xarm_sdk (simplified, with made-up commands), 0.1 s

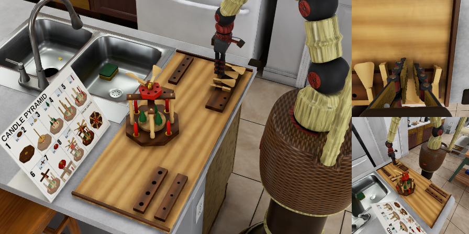R 469 -368 51, 0 1 -100, -7 -100 -1, 11. Base. Camera 94 1247 1385, 24 -67 -70, -94 -34 0
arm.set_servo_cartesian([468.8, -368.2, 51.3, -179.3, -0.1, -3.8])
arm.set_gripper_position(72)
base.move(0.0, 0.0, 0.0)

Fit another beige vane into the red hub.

arm.set_servo_cartesian([470.6, -365.0, 74.5, -179.5, -0.2, -3.3])
arm.set_gripper_position(2)
